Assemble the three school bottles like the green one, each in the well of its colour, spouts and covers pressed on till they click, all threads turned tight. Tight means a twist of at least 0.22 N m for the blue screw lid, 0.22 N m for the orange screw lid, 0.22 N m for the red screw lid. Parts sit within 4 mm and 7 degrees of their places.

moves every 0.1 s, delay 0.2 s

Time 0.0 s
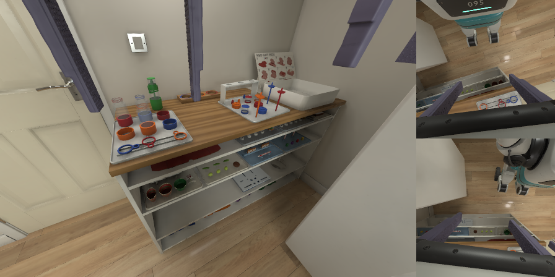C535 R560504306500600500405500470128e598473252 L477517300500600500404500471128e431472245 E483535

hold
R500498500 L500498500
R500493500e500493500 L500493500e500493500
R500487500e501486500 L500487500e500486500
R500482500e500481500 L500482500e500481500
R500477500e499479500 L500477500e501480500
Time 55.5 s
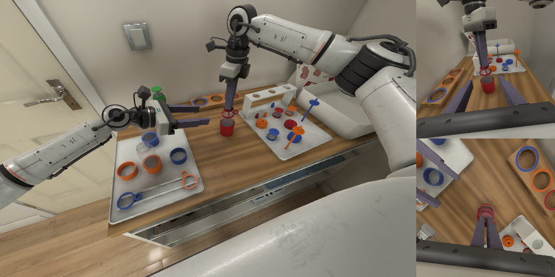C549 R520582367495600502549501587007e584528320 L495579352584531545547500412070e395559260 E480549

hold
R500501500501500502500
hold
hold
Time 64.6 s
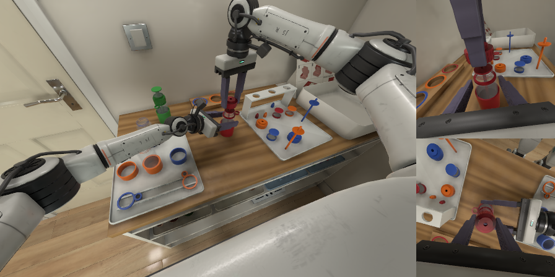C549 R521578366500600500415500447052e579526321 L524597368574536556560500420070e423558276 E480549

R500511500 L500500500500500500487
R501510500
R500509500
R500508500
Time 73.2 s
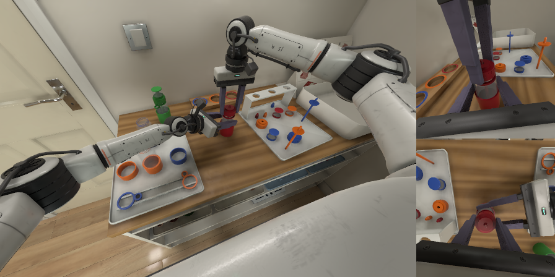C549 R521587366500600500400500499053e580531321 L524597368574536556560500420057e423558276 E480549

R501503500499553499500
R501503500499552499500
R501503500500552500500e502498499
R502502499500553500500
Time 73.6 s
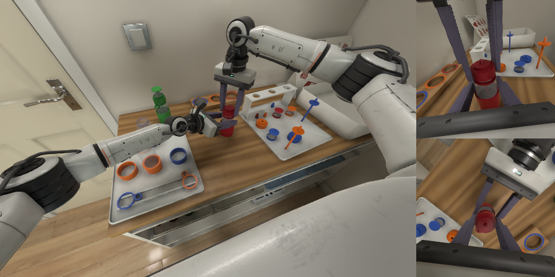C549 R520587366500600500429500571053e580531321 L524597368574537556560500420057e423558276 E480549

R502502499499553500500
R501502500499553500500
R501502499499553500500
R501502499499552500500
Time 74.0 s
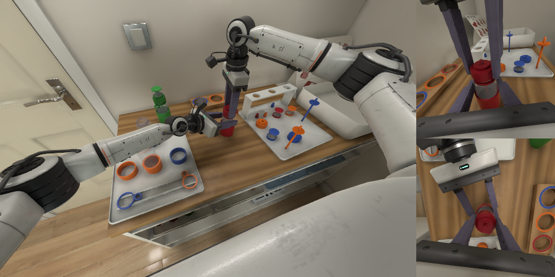C549 R521587366499600501491499600053e580530321 L524597368574537556560501420057e423558277 E480549

R501502499499552500500
R501502499499553500500
R500502498499553500500
R500501498499552500500
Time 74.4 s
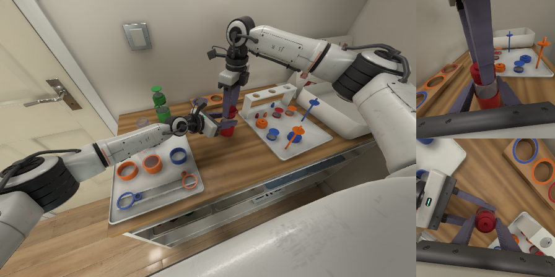C549 R521587366500600501565500576053e580530321 L524597368574537556560501420057e423558277 E480549

R500501498499552500500
R500501498499552500500
R500501498500552500500e502497499
R500501498500552500500
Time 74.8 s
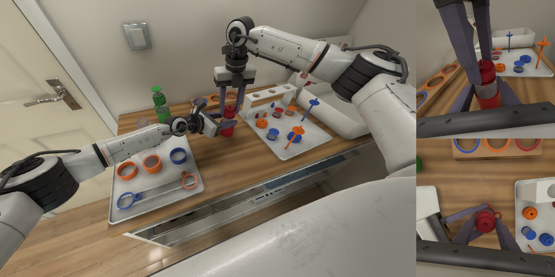C549 R521588366500600500600500496053e580531321 L524597368574536556560500420057e423558276 E480549

R499501498500551501500
R500501499500542500500
R501500501499531500500
R500501501500518500500
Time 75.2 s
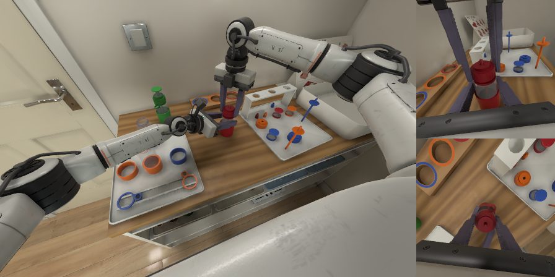C549 R521588366500600501570501429053e581531321 L524597368575537555559501419057e423559276 E480549

R500501501500507500500
R500500500
R500500500
R500500500500502500500
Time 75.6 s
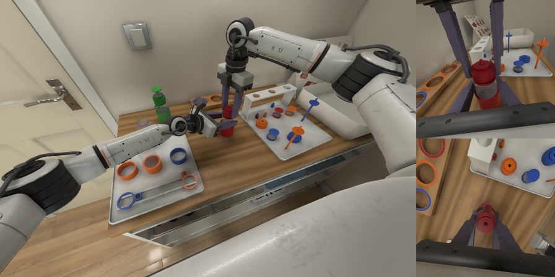C549 R521588366500600500555500416053e580531321 L524597368575536555559500419057e423559276 E480549

R500500500500507500500
R500500500500513500500
R500501500500519500500
R500501500500523500500
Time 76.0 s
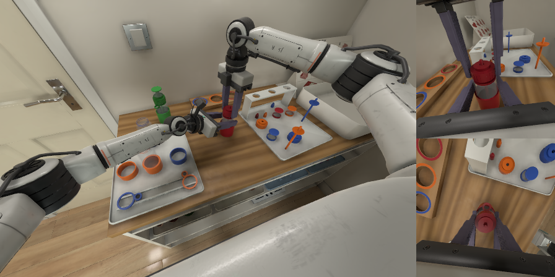C549 R521588366500600500546500411053e580531321 L524597368575536555559500420057e423559276 E480549

R500500500500516500500
R499500500500507500500
hold
hold
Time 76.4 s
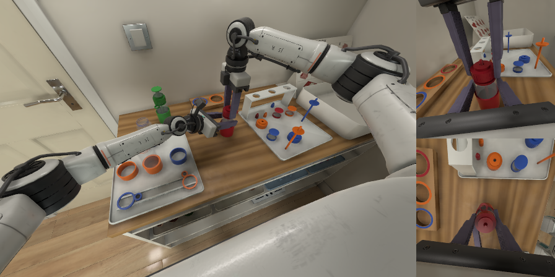C549 R521588366500600500527500404053e580531321 L524597368575536555559500419057e423559276 E480549

R500500500500502500513
hold
hold
R500500500500501500500
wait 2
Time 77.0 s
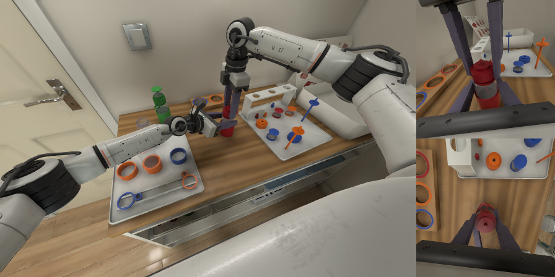C549 R521588366500600500527500404053e580531321 L524597368575536555559500419057e423559276 E480549

R500495500
R500485500
R500479500
R500480499
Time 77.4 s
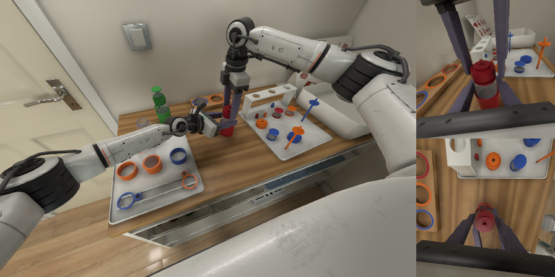C549 R521586366500600500526500403066e580530321 L524597368574536556560500420057e423558276 E480549

R501481495500496499500
R503482487501488497500
R515486486502479495465
R534493492503470494500
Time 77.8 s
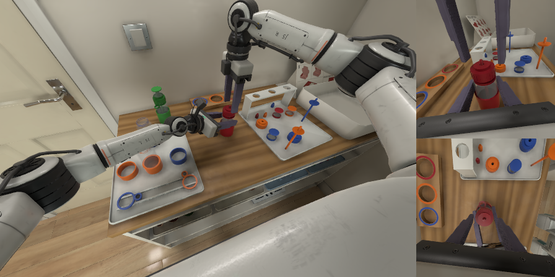C549 R521577364501600500531500405066e580526321 L524597368574536556560500420057e423558276 E480549

R546502502505465493500
R549511513506464493500
R546519521506463494500
R543523525507463495500
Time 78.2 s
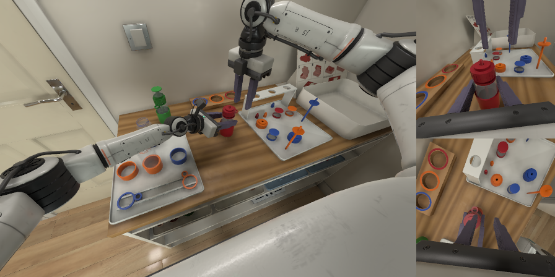C549 R534575362508599508566501425034e590526317 L524597368574536556560500420057e423558276 E480549

R539526528508463496500
R534528529508463498500
R528530530509464499500
R522532531509465500500e520507482
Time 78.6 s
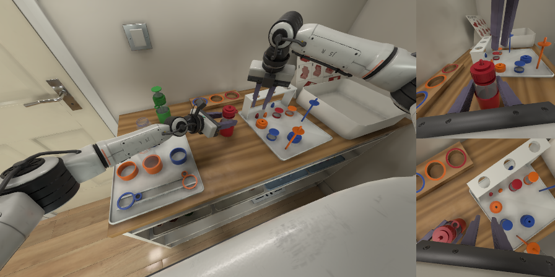C549 R553585372507597523596500472031e605531308 L524597368574536556560500420057e423558276 E480549

R515529526508470501500
R508521520506478501500
R503513512504486501500
R501505505
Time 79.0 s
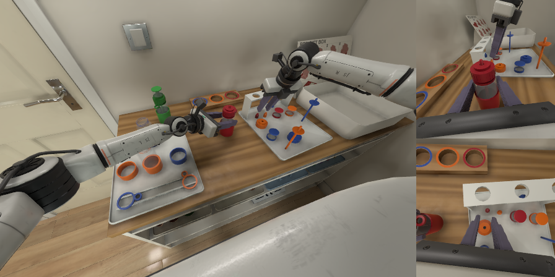C549 R564599386490593536596500527031e613535300 L524597368574536556560500420057e423558276 E480549

hold
hold
hold
hold
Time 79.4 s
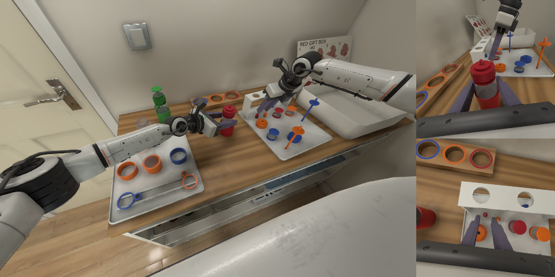C549 R565602388486592537594500535031e614536300 L524597368574536556560500420057e423558276 E480549

R498500500
hold
hold
hold
R498509503
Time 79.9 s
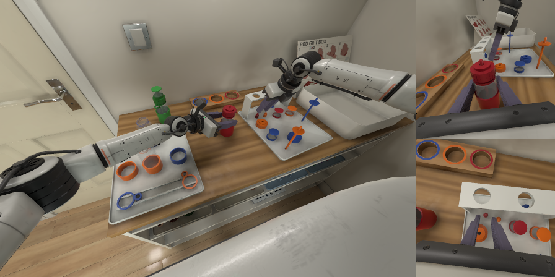C549 R564602388486592537594500535031e614536300 L524597368574536556560500420057e423558276 E480549

R496518507
R496523509
R496523509
R496519506
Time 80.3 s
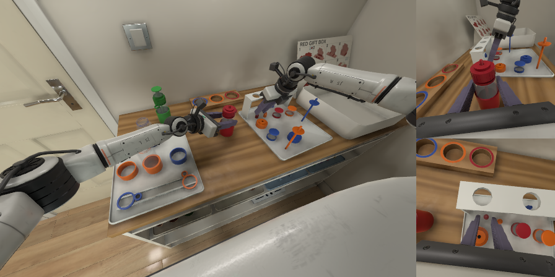C549 R563607390486592537594500535031e612537301 L524597368574536556560500420057e423558276 E480549

R498515503
R500508502
hold
hold
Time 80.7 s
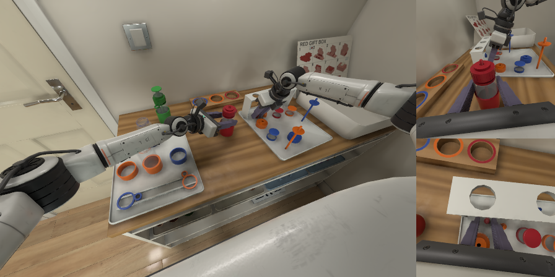C549 R562615393486592537594500535031e609540304 L524597368574536556560500420057e423558276 E480549

R499499499500500500479
hold
hold
hold
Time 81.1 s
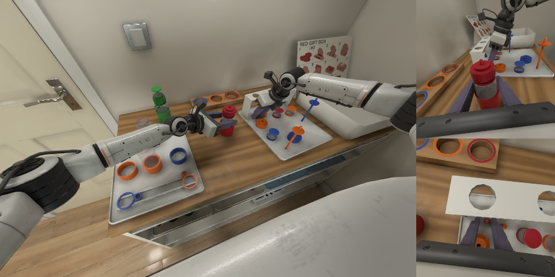C549 R562615393486592537594500535031e609540304 L524597368574536556560500420057e423558276 E480549

hold
hold
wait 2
R501489497
R503477494
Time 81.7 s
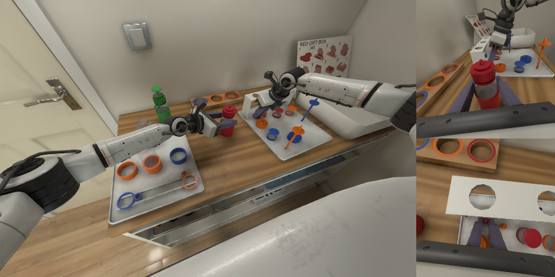C549 R562615393486592537594500535016e609540304 L524597368574536556560500420057e423558276 E480549

R504466488499498500500
R501460484499497500500
R491458481500493500500
R480460481500489500500
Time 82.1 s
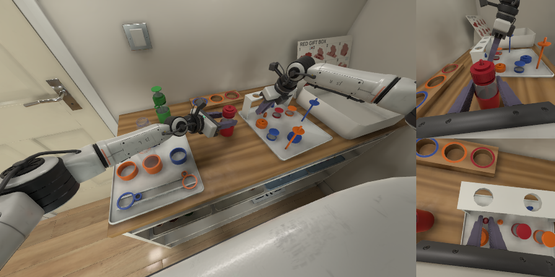C549 R563601388486592536593500537016e613536300 L524597368574536556560500420057e423558276 E480549

R471463481499488500500
R465466481499488500500
R462470482499487500500e491488508
R461473482499487500500e489490511
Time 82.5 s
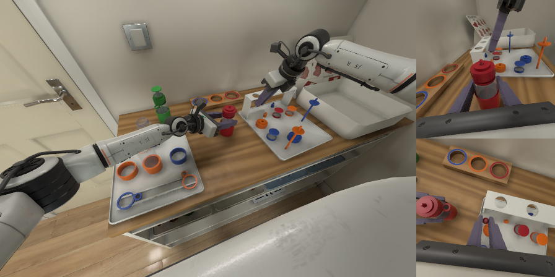C549 R553586380480592534586500550016e614533299 L524597368574536556560500420057e423558276 E480549

R459475482500488500500e487492512
R457479482500488500500
R456485482500488501500
R460494484499489501500
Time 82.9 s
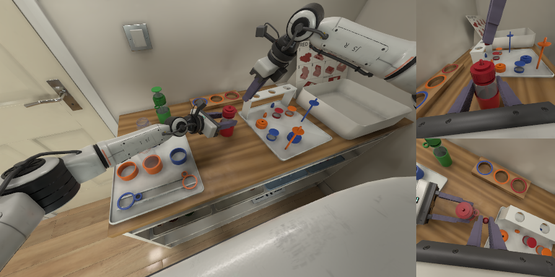C549 R533573371474592529573500568016e607529306 L524598368574536556560500420057e423559276 E480549

R473506489499492500500
R487514495500495500500
R496511498
hold
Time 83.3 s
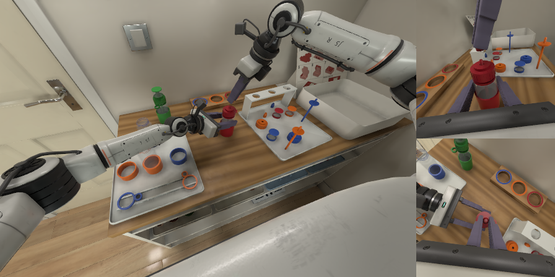C549 R520575366470592525564500577016e602529310 L524598368574536556560500420057e424559276 E480549

R500500500
hold
hold
R499502500
R498504500
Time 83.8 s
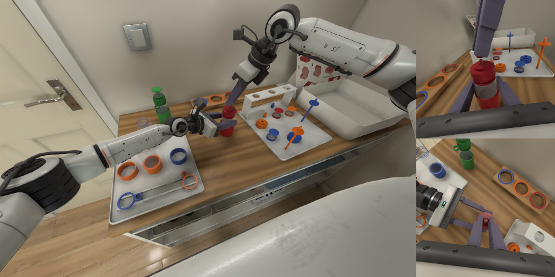C549 R520576366470592525564500577016e602529310 L524598368574536556560500420057e423559276 E480549

R499505500
R500504500
R500504500
R500504500
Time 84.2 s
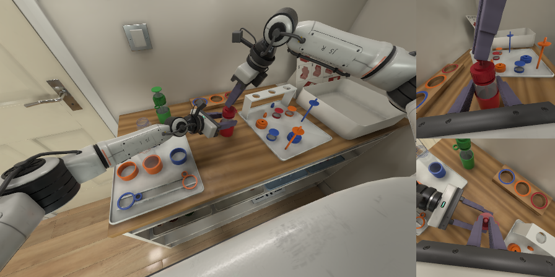C549 R520577366470592525564500577016e602530310 L524598368574536556560500420057e423559276 E480549

R501506500
R501509500
hold
R500509500
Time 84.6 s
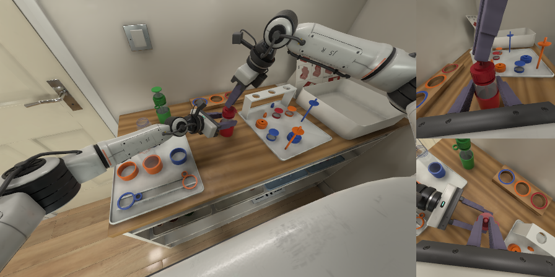C549 R520578367469592526564500577016e603530310 L524598369574537556560500420057e424559277 E480549

hold
hold
R501503500
R501497500
R500494500
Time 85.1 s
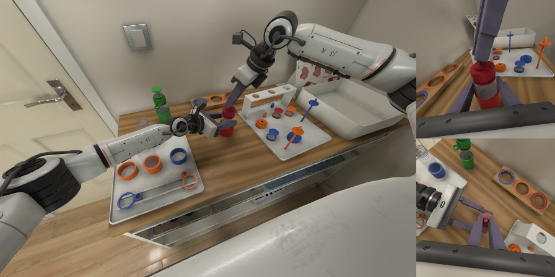C549 R519578367469592526564500577016e603530310 L524598369574537556560500420057e424559277 E480549

R499492500
hold
hold
hold
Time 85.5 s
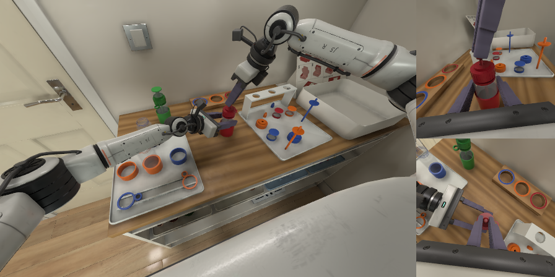C549 R520575366470592525564500577016e602529310 L524597368574536556560500420057e423559276 E480549

hold
R501500500
hold
hold
hold
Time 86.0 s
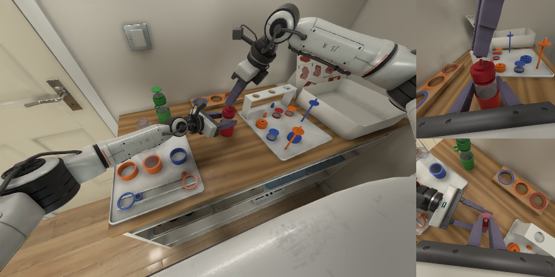C549 R520575366470592525564500577016e602529310 L524598368574536556560500420057e423559276 E480549

R501503500
R501505501
R500505501
R500504500
R500504499
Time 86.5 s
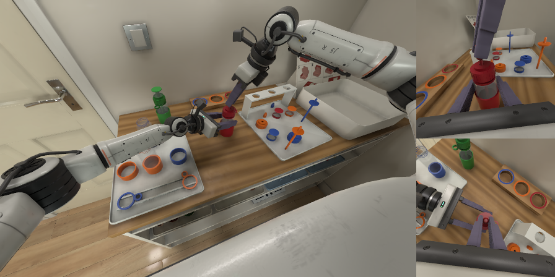C549 R520577367470592525564500577016e602530310 L524598368574536556560500420057e423559276 E480549

R500505500
R500505500
R500505500
R500503500
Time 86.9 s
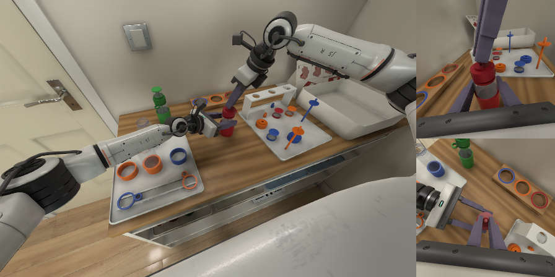C549 R520579366470592525564500577016e602531310 L524598368574536556560500420057e423559276 E480549

hold
hold
R500505500
R500510500
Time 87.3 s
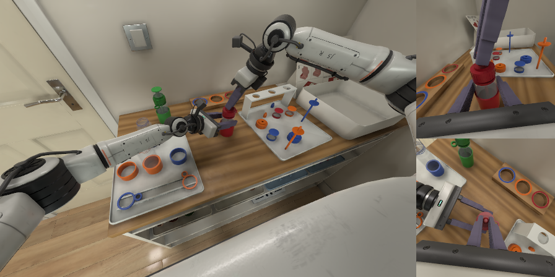C549 R520580366470592525564500577016e602531310 L524598368574536556560500420057e423559276 E480549

R500513499
R501516499
R501516499
R501513499
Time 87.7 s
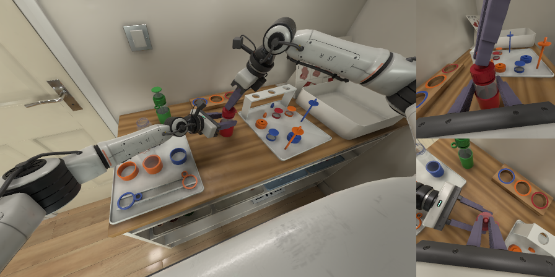C548 R520581367469591526564500577016e603532310 L523598369574536556560500420057e424559277 E480549

R501507499
R501501499
R500500499
hold
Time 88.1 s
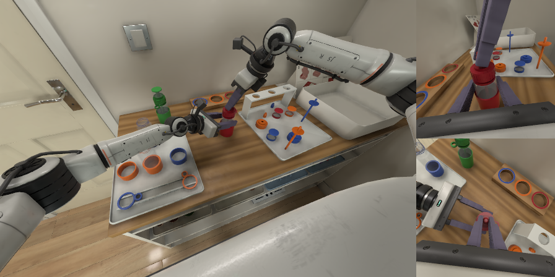C549 R520581367470592525564500577015e603532310 L524598368574537556560500420057e424558276 E480549

hold
R500500500500500500512
hold
hold
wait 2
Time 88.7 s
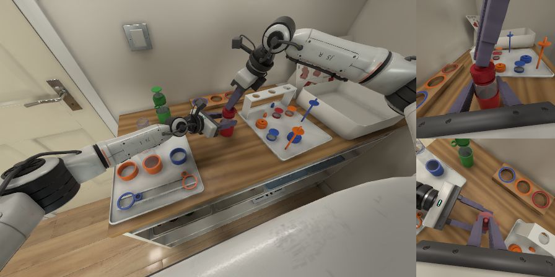C549 R520581367470592525564500577015e603531310 L524598368574536556560500420057e423559276 E480549

hold
R500494500
R500485500
R499482500498500498500e492490505
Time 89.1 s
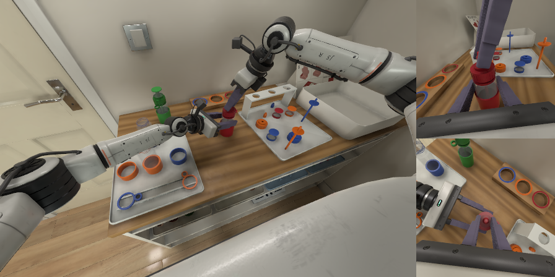C549 R520581366470592525564500577027e602531310 L524598368574536556560500420057e423559276 E480549

R500488500494500493500e482487511
R501494500491500489500
R501497500490500488500
R501497499491500488500
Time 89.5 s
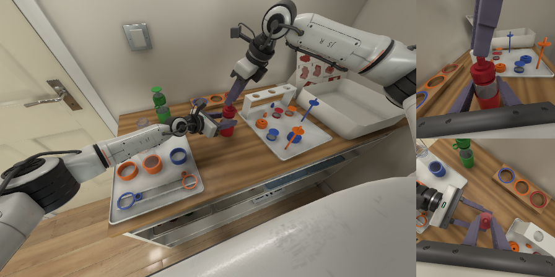C549 R520574367476595519564500577027e595526314 L524597368574536556560500420057e423558276 E480549

R501497499491500488500
R500497499492500490500
R500498500494500492500
R501499500497500495500
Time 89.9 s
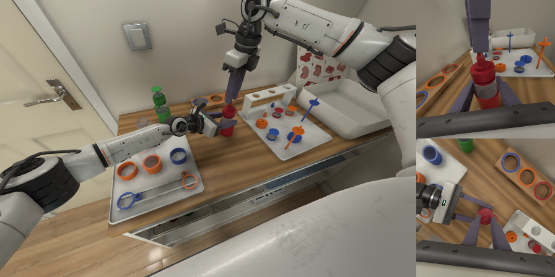C549 R520573366492600506564501577027e585523319 L524597368574536556560500420057e423558276 E480549

hold
hold
R500500500500500500479
hold
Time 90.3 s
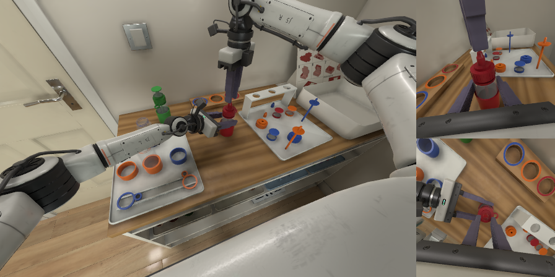C549 R521572366500600500564500577027e578521321 L524597368574536556560500420057e423558276 E480549

hold
hold
hold
hold
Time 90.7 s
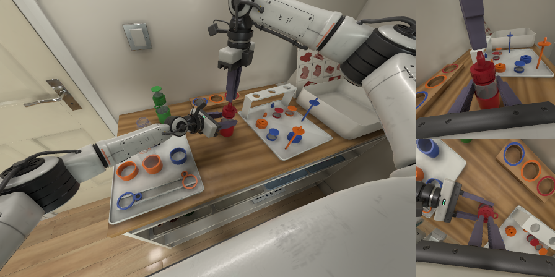C549 R521572366500600500564500577003e578521321 L524597368574536556560500420057e423558276 E480549

R500501500
R500504500
R500508500
R500511500
R500513500
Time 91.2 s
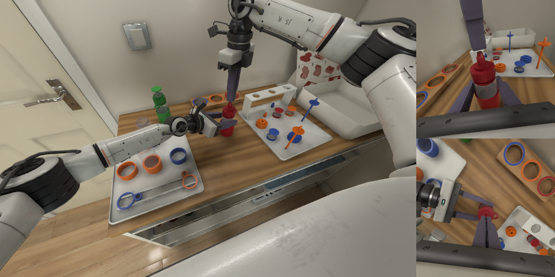C549 R520574366500600500564500577003e578522321 L524597368574536556560500420057e423558276 E480549

R500516500
R501520500
R501520500
R501519500
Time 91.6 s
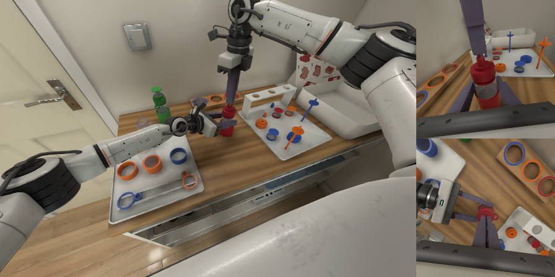C548 R520575367499600501564500577003e579523321 L524597369574536556560500420057e424559277 E480549

R501515500
R500510500
R500502500
R500495500
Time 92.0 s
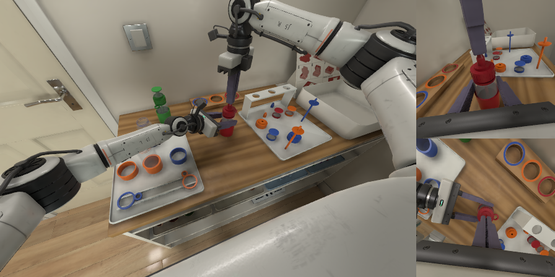C548 R520575367500600501564500577003e579523321 L524597369574537556560500420057e424558277 E480549

R500493500
hold
hold
R500500500
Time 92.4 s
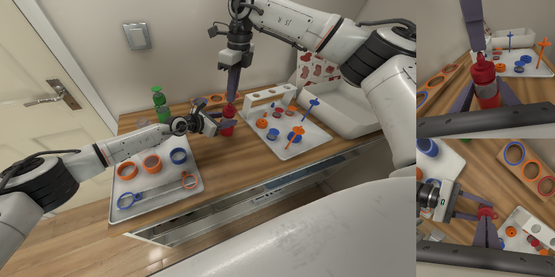C549 R521573366500600500564500577003e578522321 L524597368574536556560500420057e423558276 E480549

R500500500500500500526
hold
hold
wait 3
R500499499
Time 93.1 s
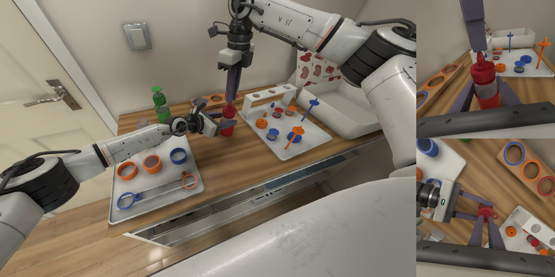C549 R521573366500600500564500577029e578522321 L524597368574536556560500420057e423558276 E480549

R499491496
R501483493
R515486491501501501500
R531495492502502502529
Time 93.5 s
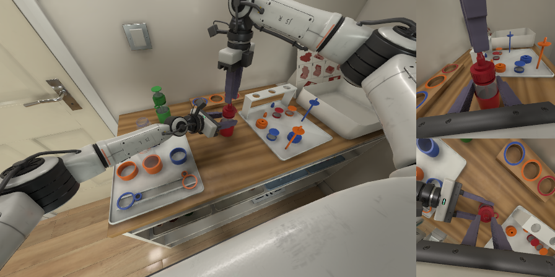C549 R520570365500600500564500577029e579520320 L524597368574536556560500420057e423558276 E480549

R541505500502501503500
R543512508501501503500
R543517513501501502500
R543519515502501502500
